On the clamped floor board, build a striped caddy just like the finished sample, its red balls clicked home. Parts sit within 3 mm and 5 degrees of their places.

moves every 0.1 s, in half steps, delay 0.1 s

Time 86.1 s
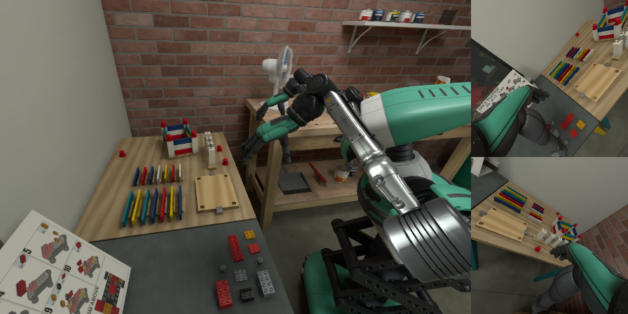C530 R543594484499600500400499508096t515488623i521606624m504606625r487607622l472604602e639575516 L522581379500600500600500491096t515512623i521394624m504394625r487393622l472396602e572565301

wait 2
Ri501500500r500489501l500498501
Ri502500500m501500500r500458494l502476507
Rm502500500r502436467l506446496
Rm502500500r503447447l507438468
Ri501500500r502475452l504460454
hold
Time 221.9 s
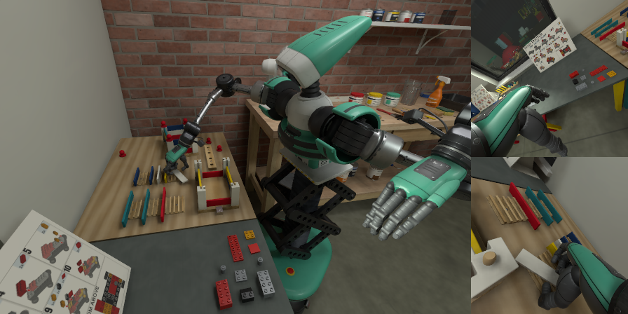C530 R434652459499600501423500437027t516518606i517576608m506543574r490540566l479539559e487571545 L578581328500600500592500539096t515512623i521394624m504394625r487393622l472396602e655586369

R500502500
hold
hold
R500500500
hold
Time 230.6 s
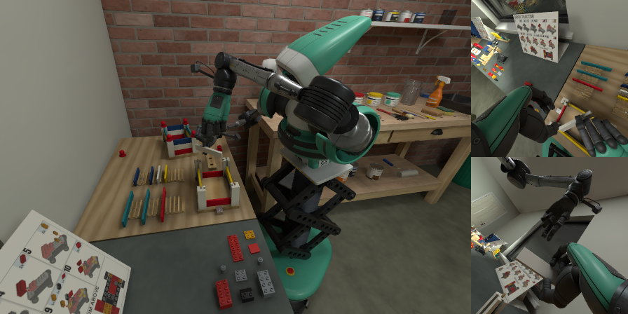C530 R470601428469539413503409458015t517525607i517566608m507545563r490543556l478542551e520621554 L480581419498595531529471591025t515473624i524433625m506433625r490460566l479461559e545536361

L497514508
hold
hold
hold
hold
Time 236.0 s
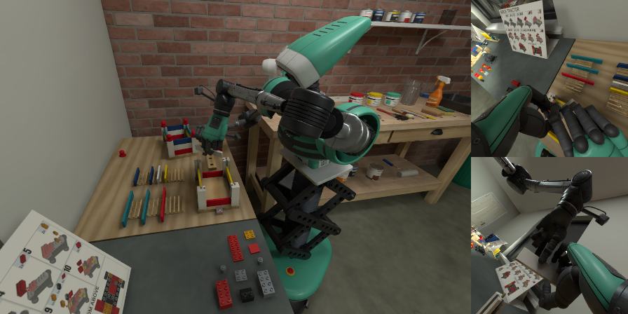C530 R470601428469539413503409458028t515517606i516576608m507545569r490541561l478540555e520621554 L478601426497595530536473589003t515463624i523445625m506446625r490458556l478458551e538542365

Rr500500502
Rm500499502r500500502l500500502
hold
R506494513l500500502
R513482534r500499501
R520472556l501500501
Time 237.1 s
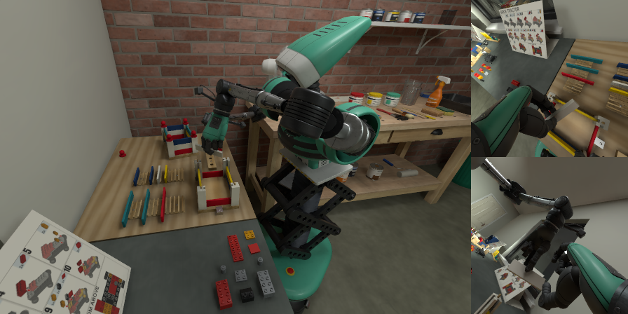C530 R477592447469539414503409458027t516517606i516577608m507543574r490540566l479539560e536614566 L478601426497595530536473589003t515463624i523445625m506446625r490458556l478458551e538542365

hold
R500500500
hold
Lm500507497r500499500
hold
R498498500
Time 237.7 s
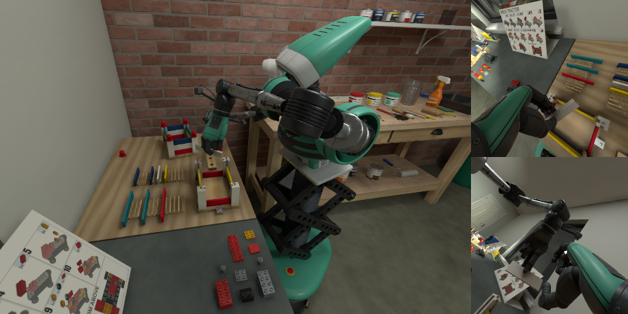C530 R477592448469539413503409458027t516517606i516577608m507543574r490540566l479539560e537614566 L478601426497595530536473589003t515463624i523445625m507445625r490457556l478458551e538542365

R496494497498500500500
R490488497494502497500
R484482496491506495500
R481476493489506494500
R477472490489506494500e475502490
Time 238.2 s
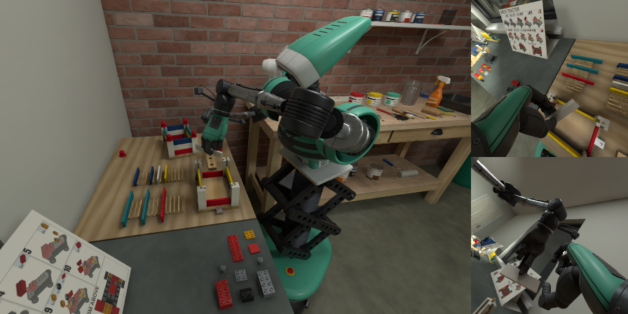C530 R475589447468537413500408461027t516517606i516577608m507543574r490540566l479539560e535615565 L478601426497595530536473589003t515463624i524445625m507445625r490457556l478458551e538542365

R471468490487508492500e471500490
R465466489485510490500e468504487
R461464488486512488500e464506484
R460464486486512486500e460502482
R456464483486512484500
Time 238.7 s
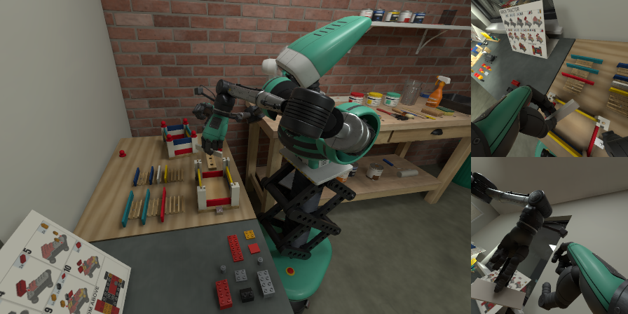C530 R466581444464529411489404473027t516517606i516577608m507543574r490540566l479539560e527616562 L478601426497595530536473589003t515463624i524445625m507445625r490457556l478458551e538542365

R454468483489512482500
R454472481491512478500e453492479
R455478479495512477500e451488478
R455484477500512476500e449484476
R457490475504514474500e449478476
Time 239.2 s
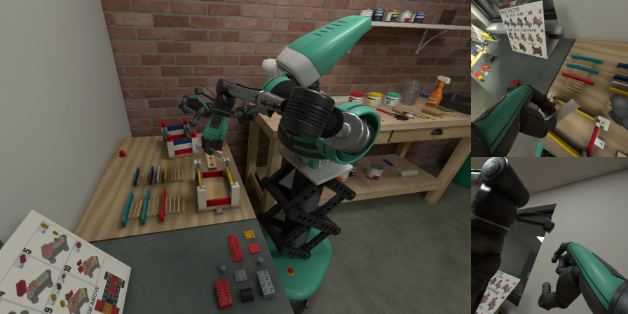C530 R454573439461528412469406484027t516517606i516577608m507543574r490540566l479539560e514614556 L478601426497595530536474589003t515463624i524445625m507445625r490457556l478458551e538542365

R460494474508512473500e449470478
R463500476514512474500e451466478
R469506479518512472500e452460481
R472512484522512473500e454454483
R476516488526510474500e458452485
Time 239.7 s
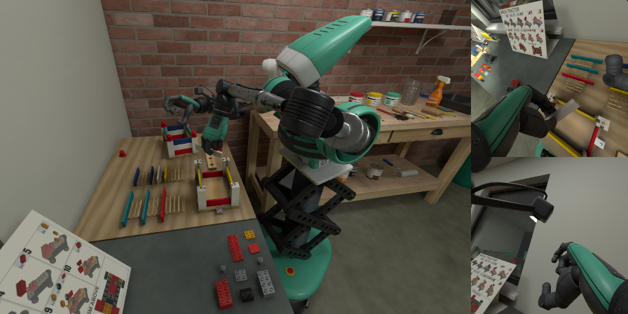C530 R443573432461546421445419480027t516517606i516577608m507543574r490540566l479539560e500605550 L478601426497595530536474589003t515463624i524445625m507445625r490457556l478458551e538542365

R483518493528510474500e464448486
R488518502530510474500e470444487
R493518509532510477500e473444490
R495518517534510477500e477444492
R498516524536508477500e481444493
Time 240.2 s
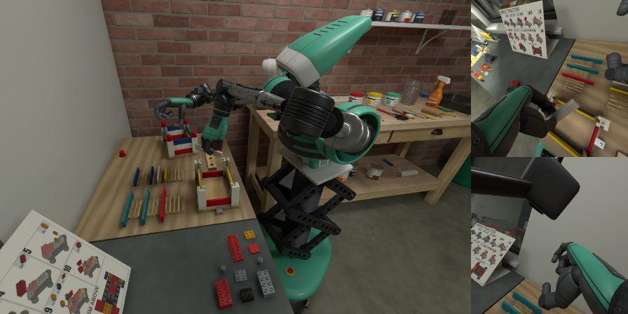C530 R439579432469574440425442468027t516517606i516577608m507543574r490540566l479539560e490591546 L478601426497595530536473589003t515463624i524445625m507445625r490457556l478458551e538542365

R503512531536508479500e486446496
R507510535533508481500e490448497
R510506538531508480500e494452499
R512502540529506482500e497452495
R512498540527506482500e498458498
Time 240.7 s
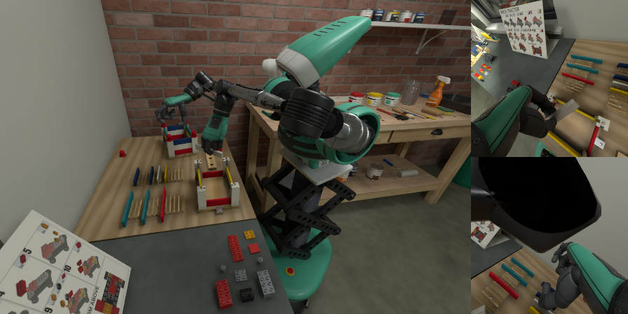C530 R440584442481593469413470460027t516517606i516577608m507543574r490540566l479539560e487577545 L478601426497595530536473589003t515463624i524445625m507445625r490457556l478458551e538542365

R514496541525506484500e500460498
R515496537522504485500e502466500
R513494534520504487500e502472500
R512494530518504491500e502476500
R511494524513502492500e502482500
